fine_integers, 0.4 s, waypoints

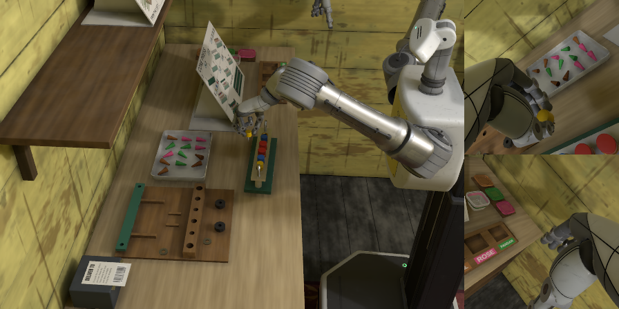R 347 -610 331, 0 0 -100, 42 -91 0, 104, tips 9 -10 133, 25 112 135, 7 113 135, -11 113 131. L 574 -64 170, 0 0 -100, -100 -5 0, 14, tips 16 -35 134, 26 -64 135, 6 -65 135, -12 -46 60. Base. Camera 447 1370 1189, 10 -78 -61, -99 -12 0
34688,-60991,33128,30670,6775,25,10370,876,-995,13308,2489,11224,13492,652,11268,13535,-1138,11307,13135,57384,-6403,16962,22794,-21603,-35,1350,1598,-3474,13377,2553,-6358,13538,627,-6530,13479,-1155,-4621,5997,0,0,0

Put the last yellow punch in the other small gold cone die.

34687,-60981,33151,30672,6783,34,10370,877,-993,13308,2491,11221,13493,655,11266,13535,-1140,11305,13136,53922,-15686,16395,22758,-21607,1,54,1394,-4762,13002,2416,-5658,13308,603,-5933,13284,-1158,-4624,5989,4,-14,-5
